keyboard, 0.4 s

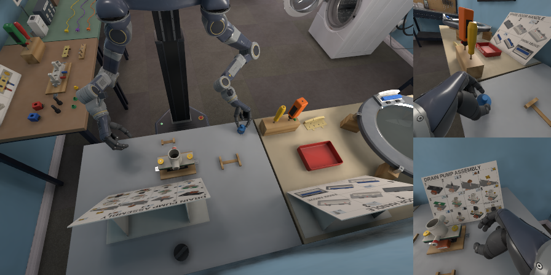R -324 713 394, 72 68 -12, -18 1 -98, 35, tips 14 22 124, 24 71 125, 6 72 125, -10 40 66, -21 39 59. L 215 809 552, 2 71 -71, -100 0 -3, 16, tips 15 -25 124, 15 -68 125, 6 -44 75, -10 -40 66, -21 -39 59. Base. Camera 863, 3 86 50, 100 -3 0

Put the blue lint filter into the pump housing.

L> x9 thumb 0 -7 0 index 0 7 0
